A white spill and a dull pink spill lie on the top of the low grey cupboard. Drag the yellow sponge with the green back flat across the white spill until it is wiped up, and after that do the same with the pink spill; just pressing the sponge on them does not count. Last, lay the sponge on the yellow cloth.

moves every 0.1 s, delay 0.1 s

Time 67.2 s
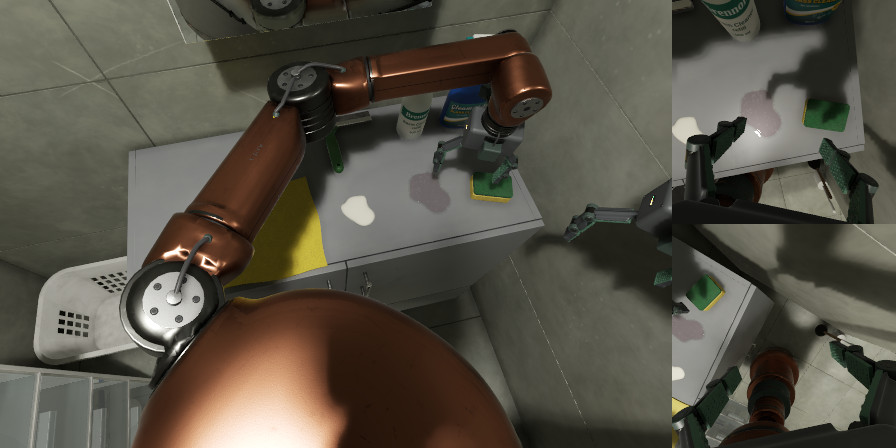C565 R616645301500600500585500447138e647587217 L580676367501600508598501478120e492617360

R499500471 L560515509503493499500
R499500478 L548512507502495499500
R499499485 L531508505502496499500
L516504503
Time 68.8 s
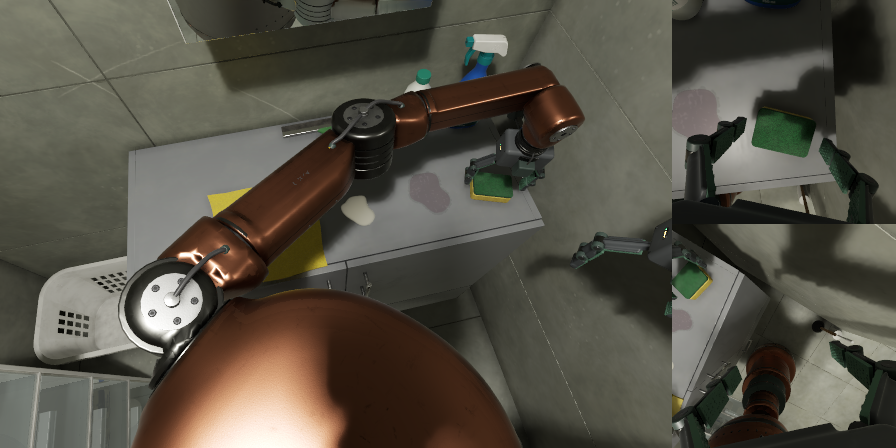C565 R616645292500600500585500447138e647586208 L598694370502599510599500486120e512622347

hold
hold
hold
L499499500500500500460
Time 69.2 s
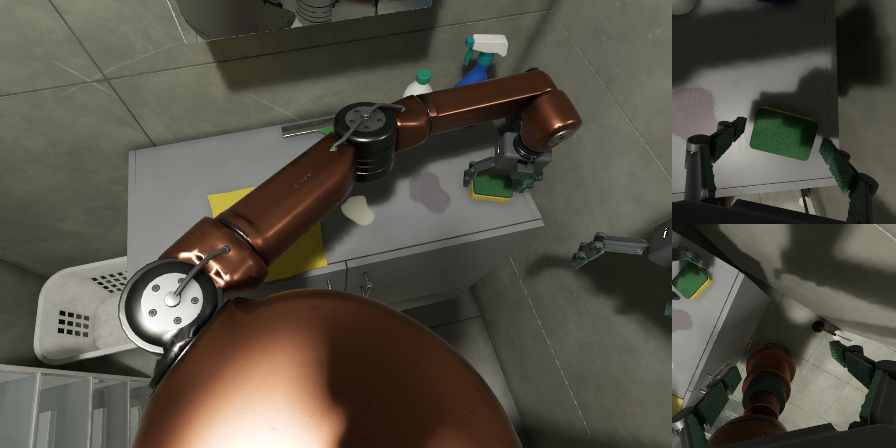C565 R616645292500600500585500447138e647586208 L598695370501599510599500487120e512623346

L499499500500500500460
L499499500500500500460
L500500500500500500463
L500500500
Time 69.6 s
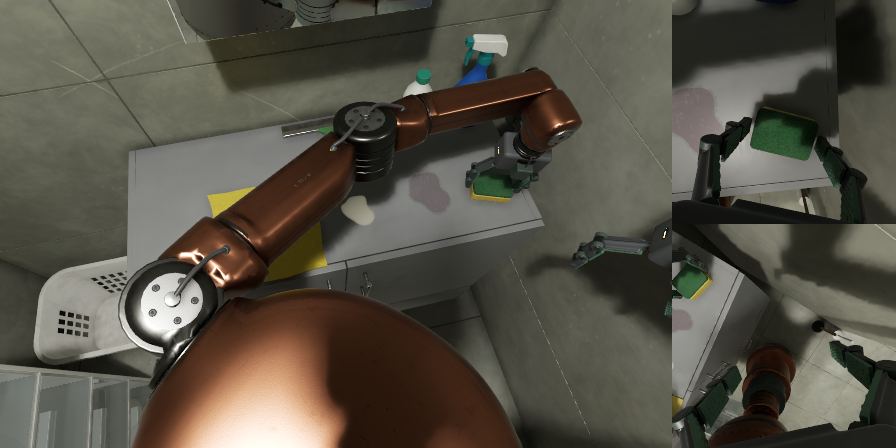C565 R616645292500600500585500447138e647586208 L598695370501599510599500487102e512623346

hold
R500500500
hold
hold
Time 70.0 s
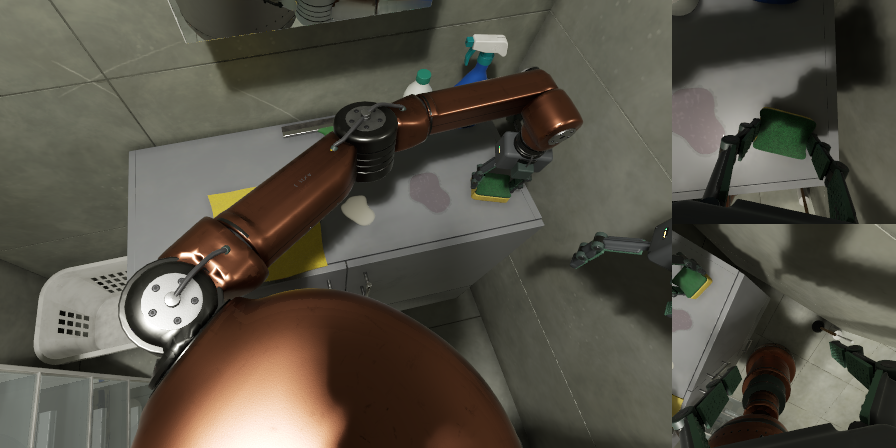C565 R616645292500600500585500447138e647586208 L598695370501599510599500487078e512623346

hold
L499495500
L499484500
L494471498
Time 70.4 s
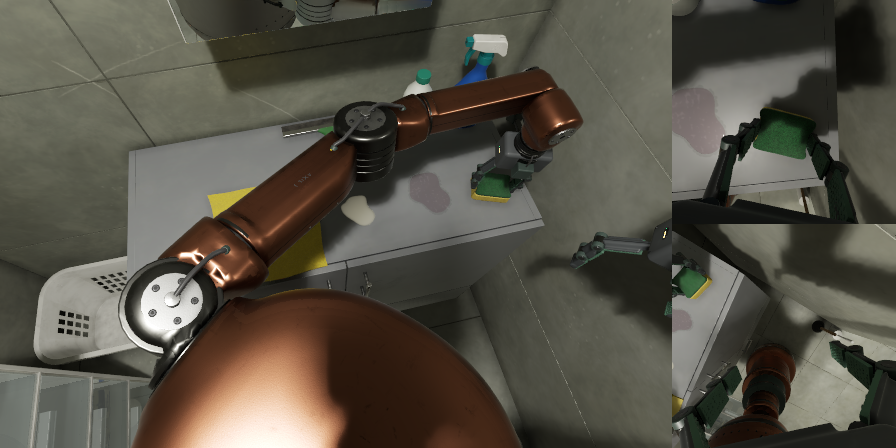C565 R616645292500600500585500447138e647586208 L598694370501599510599500487078e512622346

L487460495500499500500
L474461489500497500500
L461470484500495500500
L450484480500494500500e449504530
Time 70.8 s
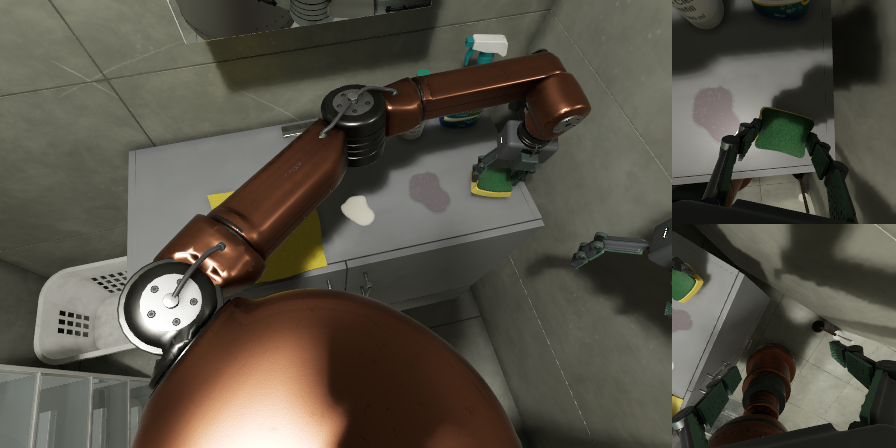C565 R616645292500600500585500447138e647586208 L592682368501599511599500489078e504617353

L443493478499493500500
L440498476499493501500
L439499475499493501500
L438500474499493501500
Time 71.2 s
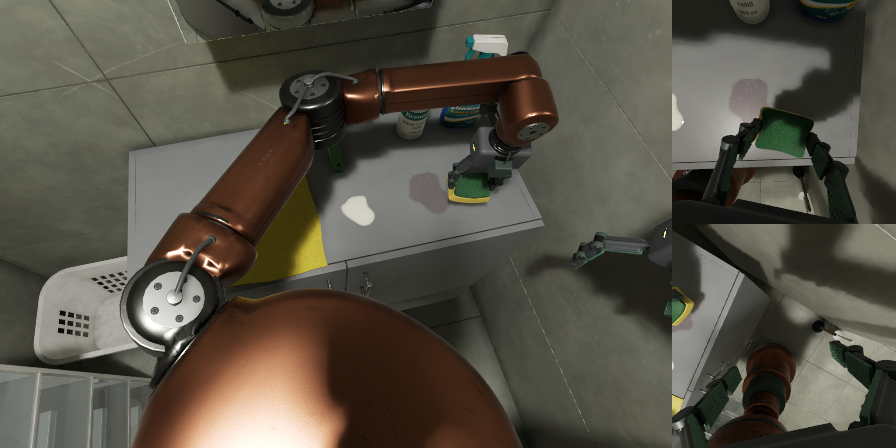C565 R616645292500600500585500447138e647586208 L574681361501599512600499496078e487620361

L437501474499493501500
L436501474499492501500
L436501474499492501500
L435501473499492501500
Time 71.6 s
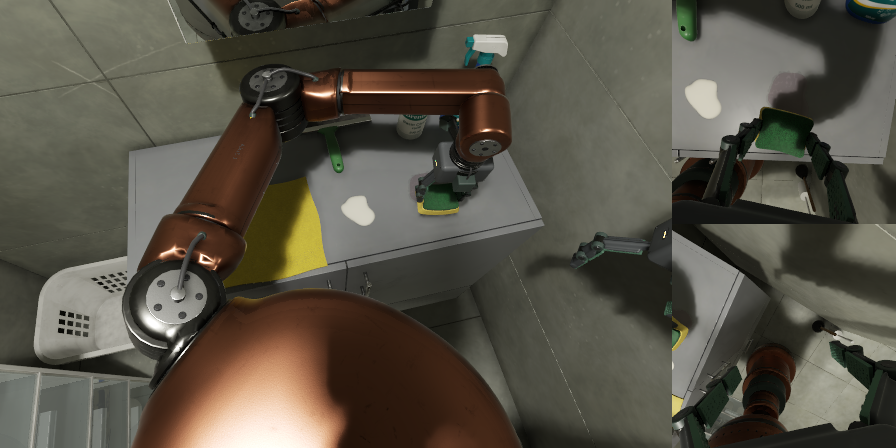C565 R616645292500600500585500447138e647586208 L555681353501599512600499504078e470622366

L434500473499492501500
L433500472499492501500e448505503
L433500472499492501500
L435506473499492501500
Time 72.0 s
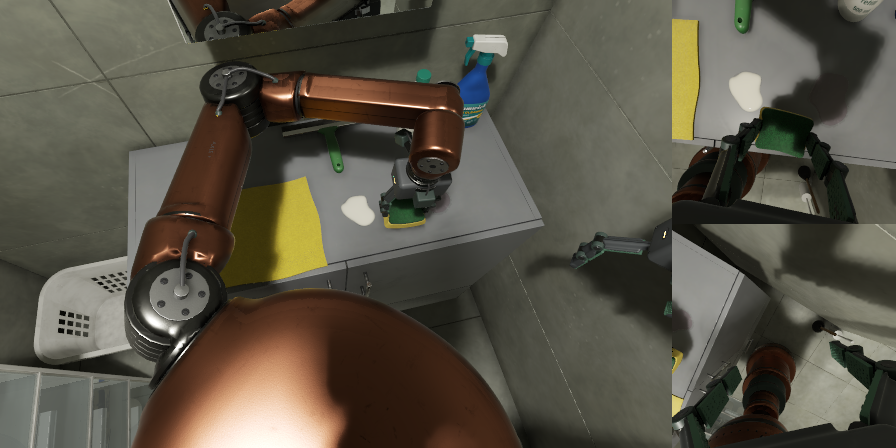C565 R616645292500600500585500447138e647586208 L537681345500599512599499512078e457622367

L439515475499493501500
L451526480499494502500
L468535487
L483537493
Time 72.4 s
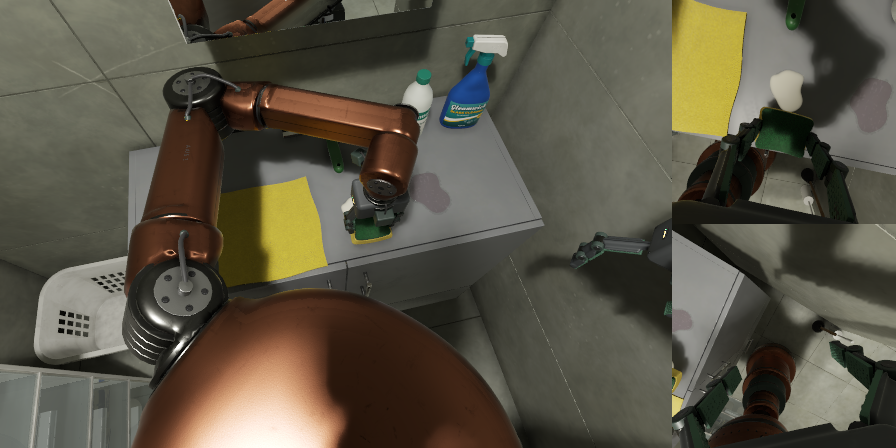C565 R616645292500600500585500447138e647586208 L518687337498599511598499520078e440626366

L494533497
L497523499
L499513499
hold
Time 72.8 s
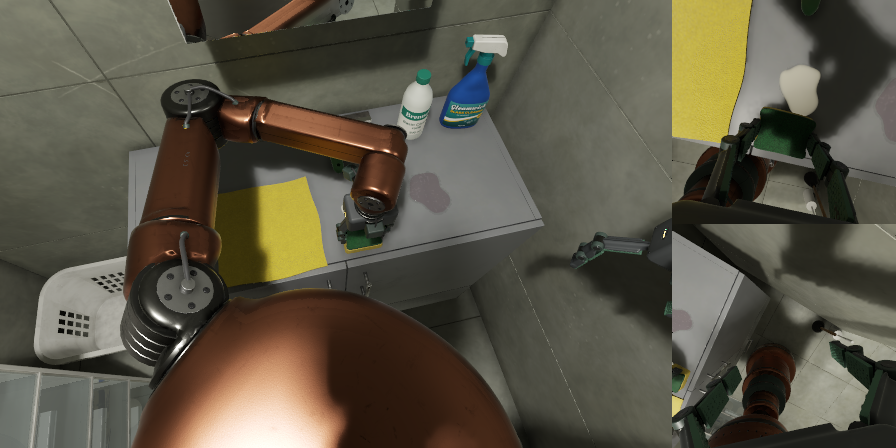C565 R616645292500600500585500447138e647586208 L516695337498599511598500520078e438630365

hold
hold
hold
L498502506
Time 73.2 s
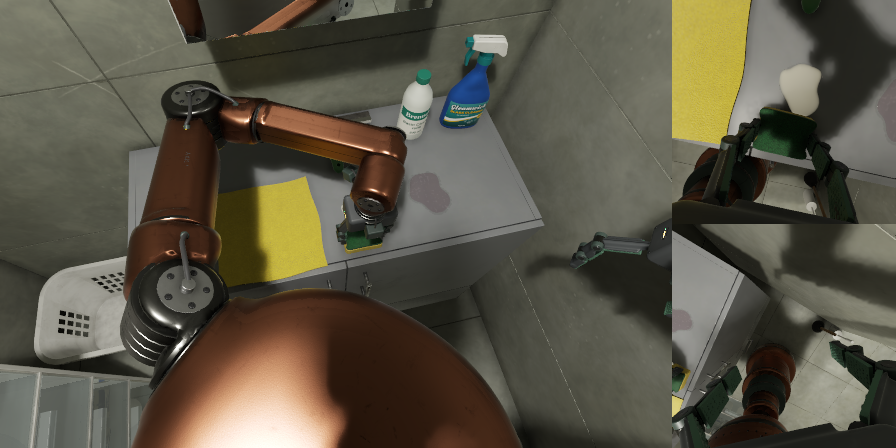C565 R616645292500600500585500447138e647586208 L516696337498599511598500520078e438630365

L497502512
L496502518
L495502522
L495501523
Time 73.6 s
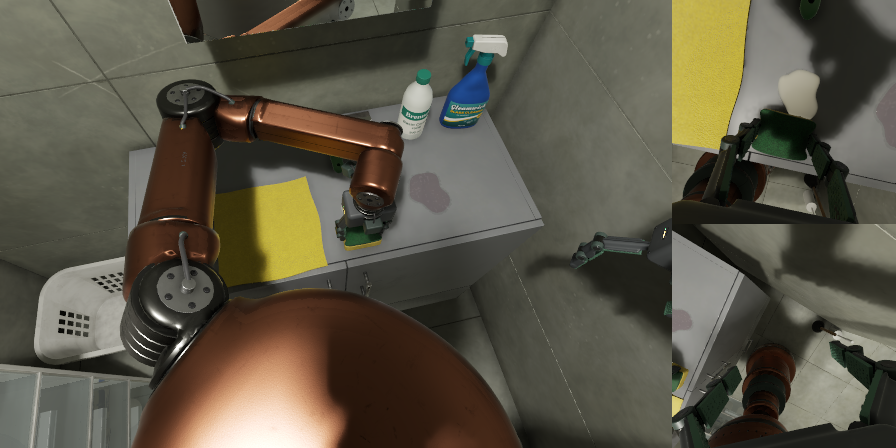C565 R616645292500600500585500447138e647586208 L515696341497599510598500520078e435629365

L495501523
L495501523
L495501523
L495501523
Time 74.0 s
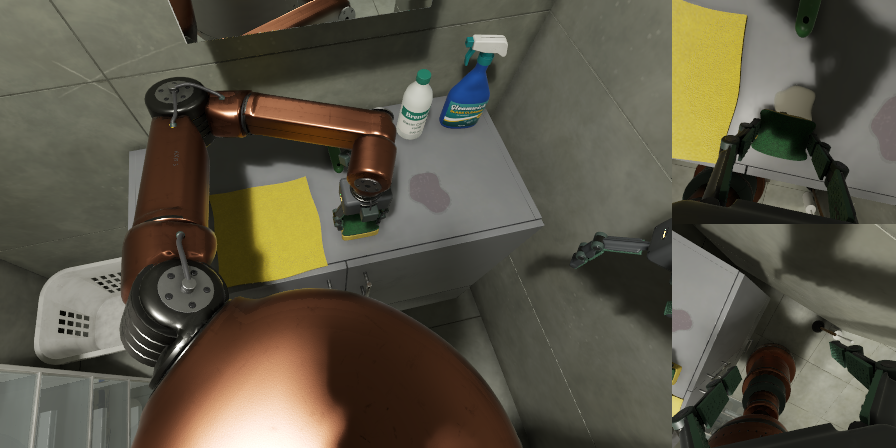C565 R616645292500600500585500447138e647586208 L514696347497599510598500520078e432627365

L495501523
L495501523
L495501523
L495501523
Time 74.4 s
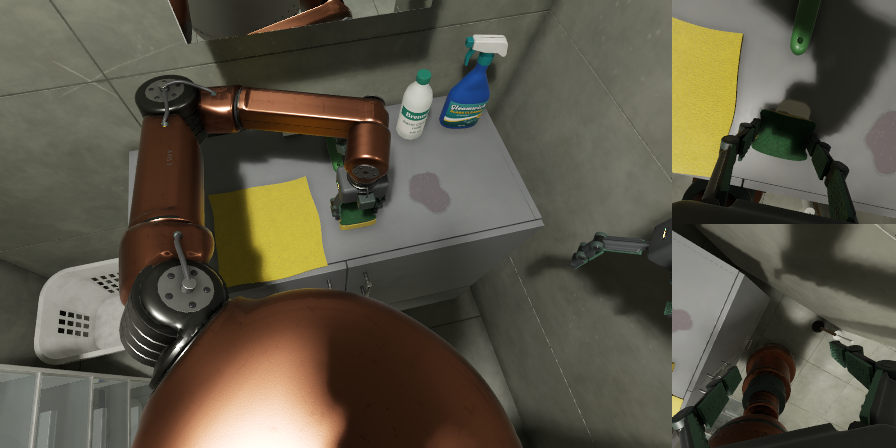C565 R616645292500600500585500447138e647586208 L512696353498599510598500520078e429626364

L495501523
L495501522
L496501522
L499501522
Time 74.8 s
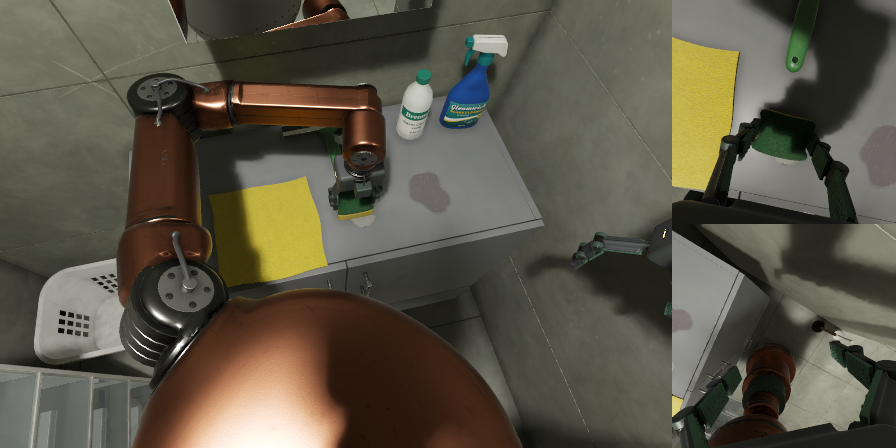C565 R616645292500600500585500447138e647586208 L511696361498599510598500520078e426624364

L503501520
L510501512
L514501503
L514501492
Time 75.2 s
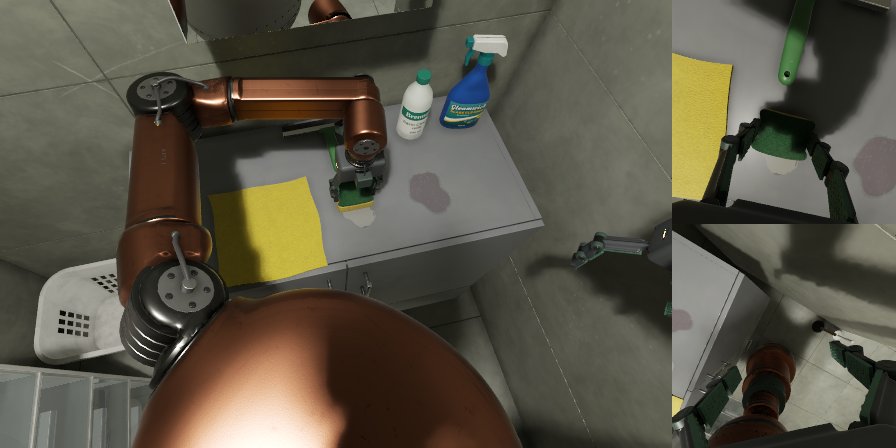C565 R616645292500600500585500447138e647586208 L513696365497599510598501520078e428625364

L512501484
L509502479500500499500
L507502476
L506502474
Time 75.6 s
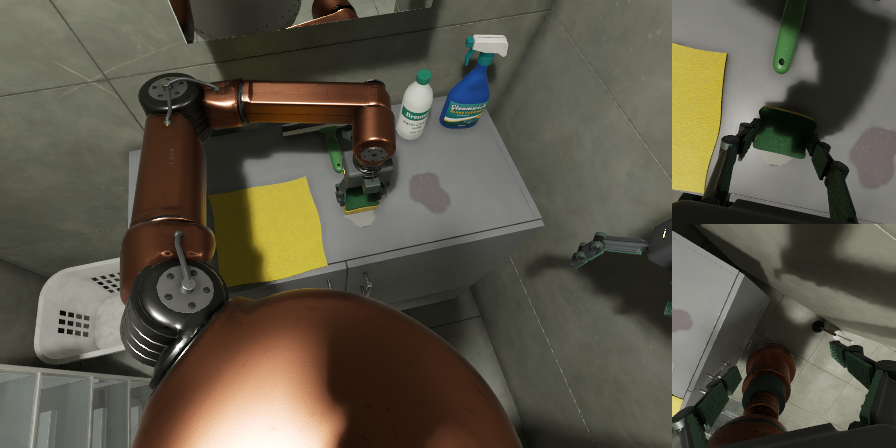C565 R616645292500600500585500447138e647586208 L516696360498599511598500520078e431626365

L505501474
L505501473
L505501474
L505501473
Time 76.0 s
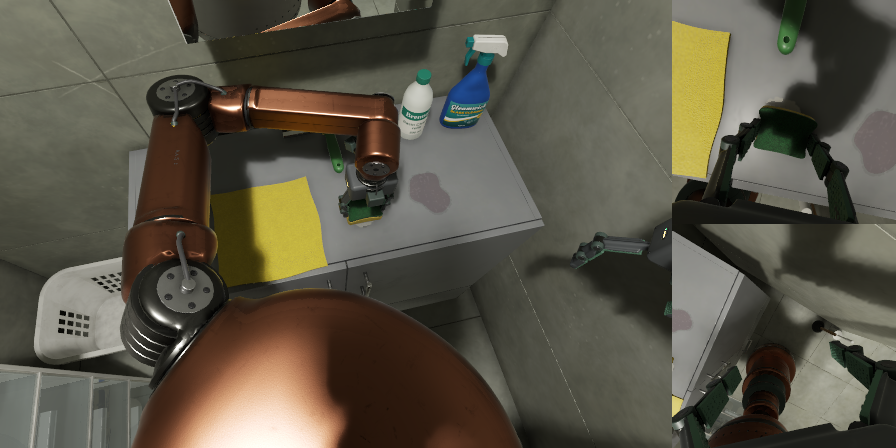C565 R616645292500600500585500447138e647586208 L518696352498599511598500520078e434627365

L505501474
L505501475
L505500477
L504491483
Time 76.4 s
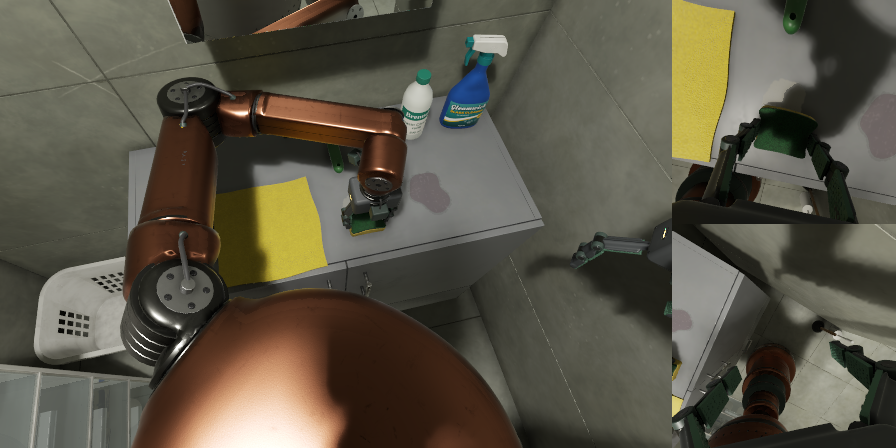C565 R616645292500600500585500447138e647586208 L519696345498599511598500520078e438629365

L504480490
L513470497
L524466501
L539474503
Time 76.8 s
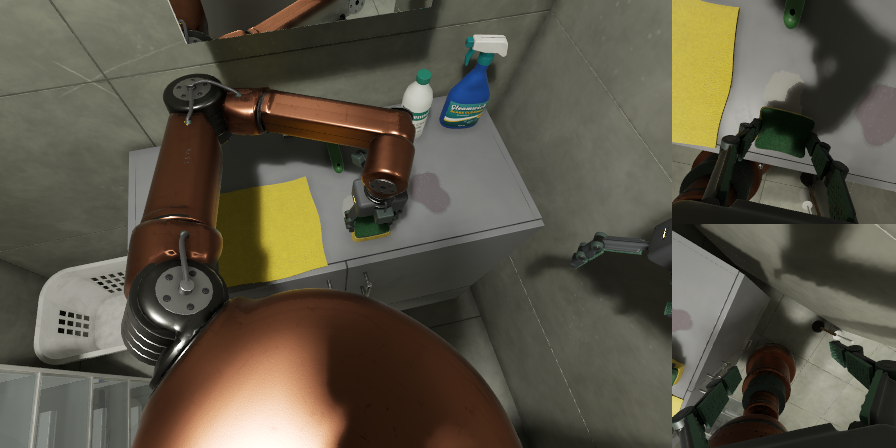C565 R616645292500600500585500447138e647586208 L523689343498599510598500520078e443626366

L550485504
L557494504
L561498505
L563499505
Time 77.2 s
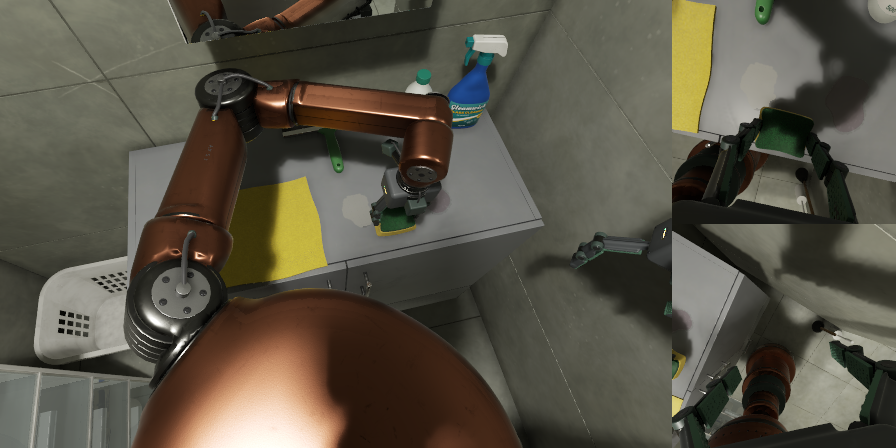C565 R616645292500600500585500447138e647586208 L539685344497599510598501520078e459625367

L564500505
L565501505
L563506505
L551517504
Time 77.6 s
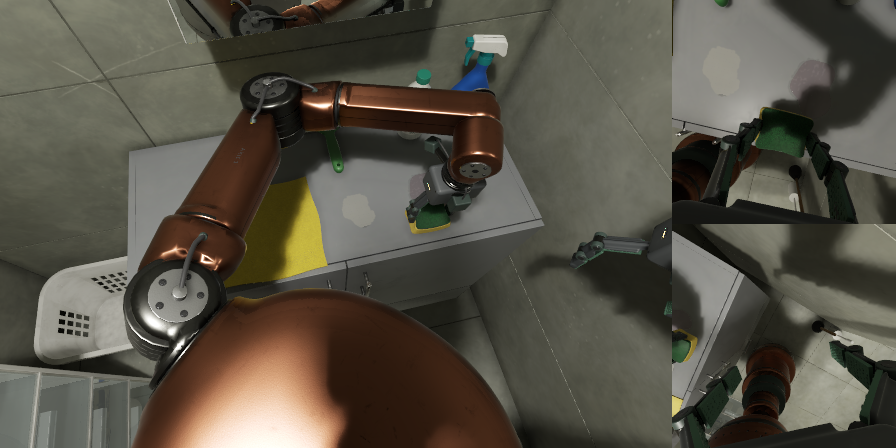C565 R616645292500600500585500447138e647586208 L559685346497599510598501520078e478625364

L536527503
L519531502
L508528502
L503519501
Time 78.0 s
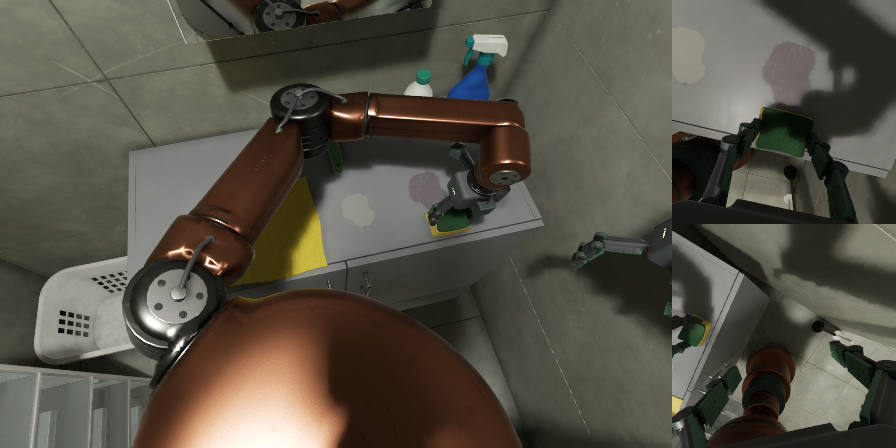C565 R616645292500600500585500447138e647586208 L569694347497599510598501520078e486628360

hold
L500505500
hold
hold
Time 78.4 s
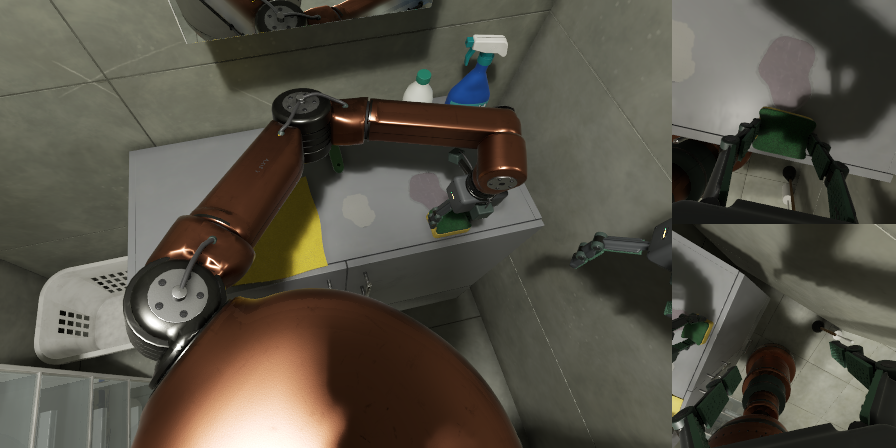C565 R616645292500600500585500447138e647586208 L569696347498599510598500520078e486630360

hold
hold
hold
hold
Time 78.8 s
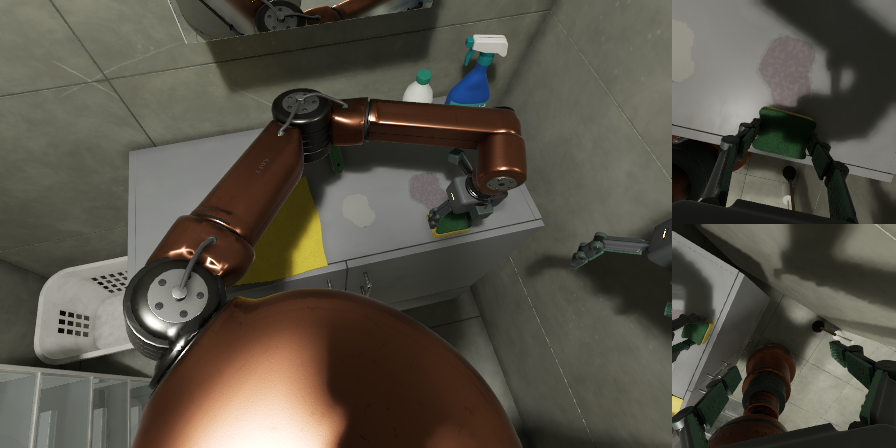C565 R616645292500600500585500447138e647586208 L569696347498599510598500520078e486630360

L498502507
L496502514
L495502520
L494502524e491502503
